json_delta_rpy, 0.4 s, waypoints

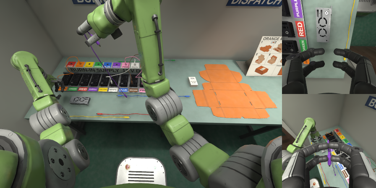R 505 197 494, 36 74 -57, 90 -43 0, 0, tips 18 -7 130, 18 5 131, -18 10 129, -18 -10 129. L 494 525 124, 0 -1 -100, -100 0 0, 21, tips 18 18 131, 18 -18 130, -18 -18 130, -18 18 130. Base. Camera 106 5 708, 57 1 -82, 2 -100 0

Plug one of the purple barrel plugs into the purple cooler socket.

{"right": {"position": {"x": -5.1, "y": 38.0, "z": -48.0}, "rotation": {"roll": -6.0, "pitch": 2.1, "yaw": 5.7}, "thumb": {"thumb_x": 0.4, "thumb_y": 17.9, "thumb_z": -14.1}, "index": {"index_x": 0.0, "index_y": -27.7, "index_z": -25.2}, "middle": {"middle_x": 0.0, "middle_y": -25.2, "middle_z": -19.8}, "ring": {"ring_x": 0.0, "ring_y": 25.7, "ring_z": -20.1}}, "left": {"position": {"x": 0.8, "y": -1.1, "z": 0.9}, "rotation": {"roll": 0.4, "pitch": -0.2, "yaw": 0.2}, "thumb": {"thumb_x": 0.2, "thumb_y": 0.2, "thumb_z": 0.0}, "index": {"index_x": 0.0, "index_y": -0.4, "index_z": 0.1}, "middle": {"middle_x": 0.0, "middle_y": 0.1, "middle_z": -0.1}, "ring": {"ring_x": 0.0, "ring_y": 0.3, "ring_z": -0.2}}, "base": {"forward": -0.1, "left": -0.1, "turn_left": 0.0}}
